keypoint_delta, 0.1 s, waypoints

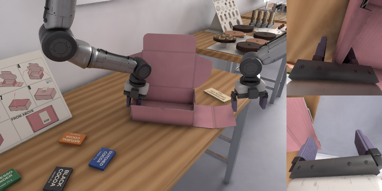R 405 479 752, 15 99 -2, 99 -15 -7, 94. L -47 520 840, -16 99 3, 97 17 -19, 37. Base. Camera 1351, -1 49 87, 100 1 0

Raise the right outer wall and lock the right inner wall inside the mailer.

R515548497504501511500499484 L497508499499500501499499501 B500500500
